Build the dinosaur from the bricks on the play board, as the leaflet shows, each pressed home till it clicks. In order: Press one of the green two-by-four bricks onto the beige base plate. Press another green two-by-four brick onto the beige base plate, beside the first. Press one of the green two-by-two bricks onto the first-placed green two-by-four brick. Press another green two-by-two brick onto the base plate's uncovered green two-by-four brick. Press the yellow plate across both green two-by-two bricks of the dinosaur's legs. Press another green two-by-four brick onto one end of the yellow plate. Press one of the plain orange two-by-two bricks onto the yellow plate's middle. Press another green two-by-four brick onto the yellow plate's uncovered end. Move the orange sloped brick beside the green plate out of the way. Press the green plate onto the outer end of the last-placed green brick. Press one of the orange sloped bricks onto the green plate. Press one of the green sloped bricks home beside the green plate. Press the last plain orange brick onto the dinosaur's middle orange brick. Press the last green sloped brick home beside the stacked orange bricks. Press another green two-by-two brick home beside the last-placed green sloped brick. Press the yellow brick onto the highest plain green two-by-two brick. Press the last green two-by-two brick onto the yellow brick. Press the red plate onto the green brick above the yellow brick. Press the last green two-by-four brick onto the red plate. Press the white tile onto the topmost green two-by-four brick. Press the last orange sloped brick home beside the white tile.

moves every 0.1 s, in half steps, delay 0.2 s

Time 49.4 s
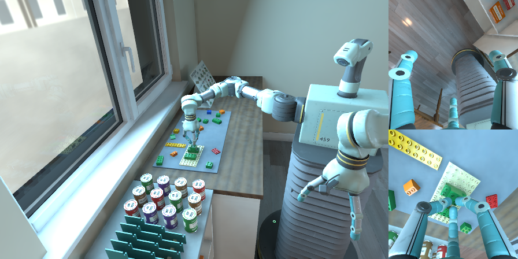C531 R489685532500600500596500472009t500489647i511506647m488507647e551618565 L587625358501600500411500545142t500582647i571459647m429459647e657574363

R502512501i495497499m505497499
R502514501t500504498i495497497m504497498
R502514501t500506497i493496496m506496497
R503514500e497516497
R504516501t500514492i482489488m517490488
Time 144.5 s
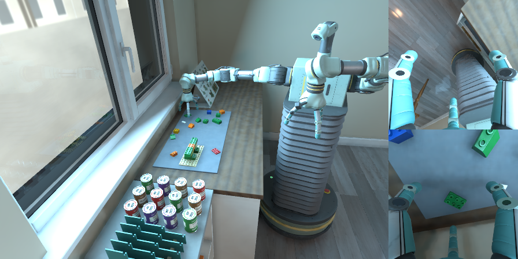C531 R481694648500600500415500448130t500429647i564537647m436537647e552629650 L612625463501600500411500545142t500582647i571459647m429459647e682574467

Rt500505500i490494500m510494500
Rt500505500i490494500m511494500
Rt500506500i490494500m510494500
Rt500507500i490494500m510494500
Rt500508500i490494500m510494500
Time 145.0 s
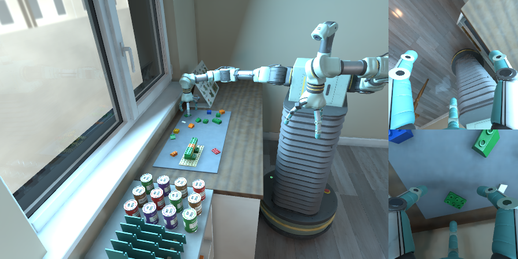C531 R481694648500600500415500448101t500438647i550529647m451528647e552629650 L612625463501600500411500545142t500582647i571459647m429459647e682574467

Rt500509500i490494500m510494500
Rt500509500i489494500m510494500
Rt500509500i489494500m510494500
Rt500512500i495497500m504497500
Rt500512500i496498500m504498500
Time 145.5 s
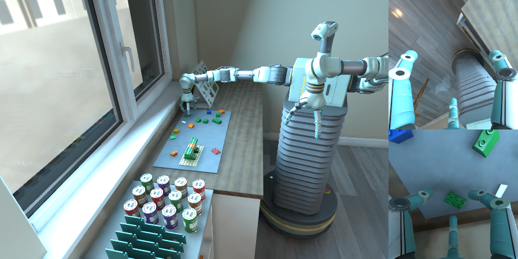C531 R481694648500600500415500448070t500451647i535520647m466520647e552629650 L612625463501600500411500545142t500582647i571459647m429459647e682574467

Rt500512500
Rt500502499i493496498m507496498
Rt500502500i499499500m501499500
Rt500504499i496498499m504498499
Rt500510498i492495497m508495497
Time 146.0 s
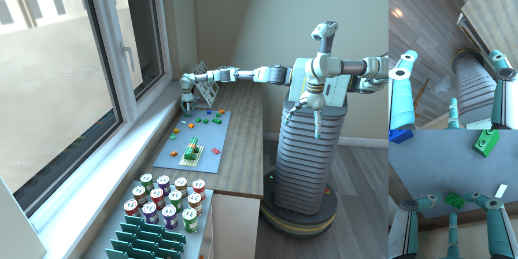C531 R481694648500600500415500448047t500467646i527515646m474515646e552629650 L612625463501600500411500545142t500582647i571459647m429459647e682574467

Rt500501500i499500500m500501500
Rt500498501i504503501m495503501
Rm494504502
Ri504502501
hold
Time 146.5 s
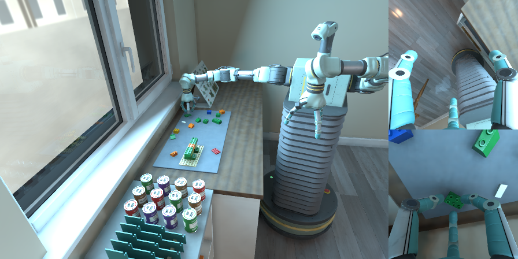C531 R481694648500600500415500448040t500470646i523514646m477514645e552629650 L612625463501600500411500545142t500582647i571459647m429459647e682574467

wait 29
R504486501
R504468501
R503434500
R503392500502496501500
R500362497506486505500e498442506
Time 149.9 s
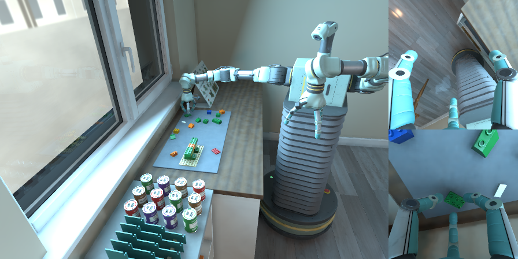C531 R481692648500600500415500448045t500469646i527515646m474516646e552629650 L612625463501600500411500545142t500582647i571459647m429459647e682574467

R498348493514468509500e499434507
R495368491524446512500e504436508 Le493502502
R492410488533428514500
R490468487540420514500
R490530487540422512500
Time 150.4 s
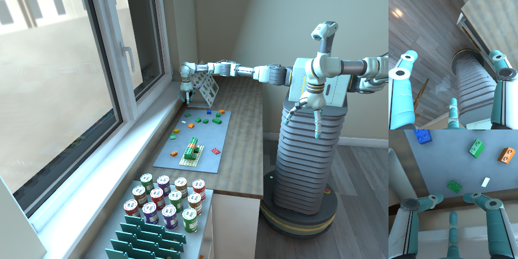C531 R480670648496600505422500438046t500469646i527515646m474516646e553619652 L612625463501600500411500545142t500582647i571459647m429459647e682574467

R492580488535436508500
R496616492523456503500
R499620494
R503600497504488501500
R503568500e495532493
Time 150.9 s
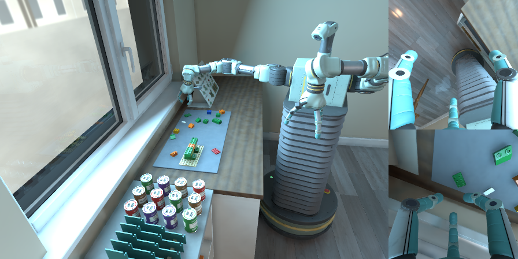C531 R478674646483596523456514411046t500469646i527515646m474516646e555617655 L612625463501600500411500545142t500582647i571459647m429459647e682574467

R503536500
hold
hold
hold
hold
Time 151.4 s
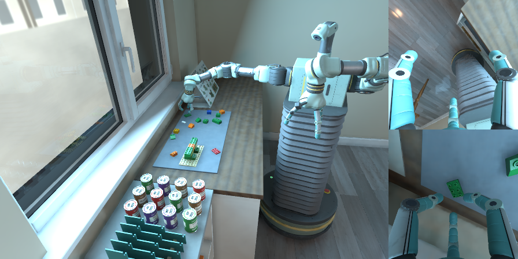C531 R478688646481595524461515409046t500469646i527515646m474516646e555623654 L612625463501600500411500545142t500582647i571459647m429459647e682574467

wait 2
R503498503t500504500i496498500m504498500
R503500503
R502504504t500504500i496498500m504497500
R499508504t500504500i496498500m504497500
R498512506t500504500i496498500m504497500
